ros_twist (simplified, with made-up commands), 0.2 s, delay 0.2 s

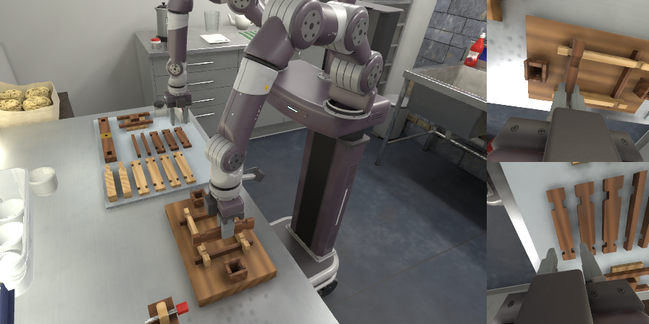R 364 -358 81, 4 -2 -100, 100 -8 4, 42. L 478 266 111, -1 0 -100, -10 -99 0, 11. Base. Camera 714 712 673, -43 -69 -58, -86 50 4

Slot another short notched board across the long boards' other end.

right_twist: {linear: {x: 0.000, y: -0.001, z: -0.074}, angular: {x: 0.01, y: 0.02, z: 0.01}}
right_gripper: {position: 0.042}
left_twist: {linear: {x: -0.004, y: 0.000, z: -0.039}, angular: {x: 0.00, y: 0.00, z: 0.00}}
left_gripper: {position: 0.000}
cmd_vel: {linear: {x: 0.000, y: 0.000}, angular: {z: 0.00}}
